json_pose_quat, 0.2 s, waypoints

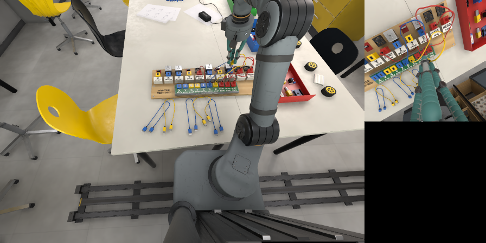R 604 -82 197, 6 -16 -99, 36 -92 17, 18. Base. Head 0 63. Camera 3 169 699, 45 0 -89, 0 -100 0
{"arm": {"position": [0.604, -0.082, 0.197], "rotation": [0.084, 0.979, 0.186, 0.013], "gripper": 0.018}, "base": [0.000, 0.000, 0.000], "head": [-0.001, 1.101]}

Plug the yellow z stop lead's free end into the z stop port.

{"arm": {"position": [0.639, -0.071, 0.174], "rotation": [0.144, 0.981, 0.129, 0.014], "gripper": 0.000}}
